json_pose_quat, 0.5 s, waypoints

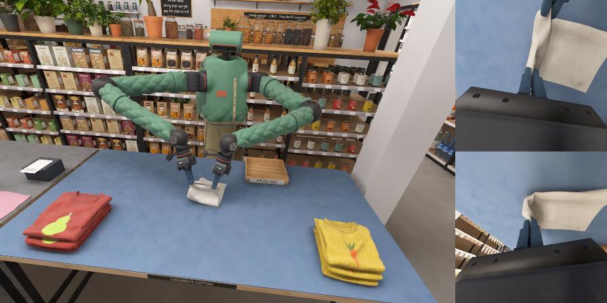R 787 -275 95, 39 23 -89, -89 34 -30, 2. L 831 -175 95, 20 -32 -93, -89 34 -31, 4. Base. Camera 1597 -281 711, -85 18 -49, 18 98 5
{"right": {"position": [0.787, -0.275, 0.095], "rotation": [0.234, -0.573, 0.785, -0.022], "gripper": 0.002}, "left": {"position": [0.831, -0.175, 0.095], "rotation": [0.005, 0.541, -0.819, 0.191], "gripper": 0.004}, "base": [0.000, 0.000, 0.000]}

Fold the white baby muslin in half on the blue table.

{"right": {"position": [0.752, -0.261, 0.065], "rotation": [0.271, -0.576, 0.767, -0.080], "gripper": 0.000}, "left": {"position": [0.797, -0.161, 0.064], "rotation": [-0.035, 0.529, -0.812, 0.246], "gripper": 0.006}}
